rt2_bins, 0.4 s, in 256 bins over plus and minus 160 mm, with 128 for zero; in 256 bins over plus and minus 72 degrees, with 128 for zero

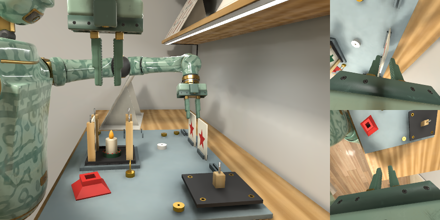R 360 -299 294, 0 0 -100, 100 0 0, 19. L 644 205 123, 0 -38 -93, 100 0 0, 27. Base. Camera 388 -738 322, 15 97 -18, 99 -15 2

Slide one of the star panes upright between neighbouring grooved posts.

0 128 128 128 128 128 128 211 128 128 128 128 128 128 255 128 128 128
